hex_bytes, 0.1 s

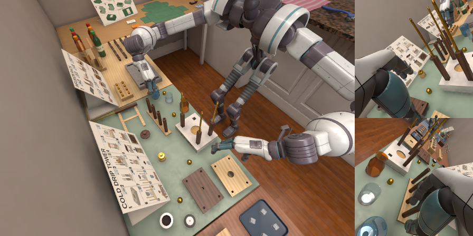R -194 710 718, -11 99 -9, 50 -2 -86, 35, tips 21 30 153, 30 86 155, 6 85 155. L 199 682 290, -34 94 6, 92 34 -20, 119, tips 22 14 152, 30 -130 154, 6 -130 154. Base. Camera 861, -3 82 58, 100 4 0

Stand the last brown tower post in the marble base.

72677384C7FE89E7FBB56800800800800800800800800800800800800800800800000800800800800800800800800800800800800
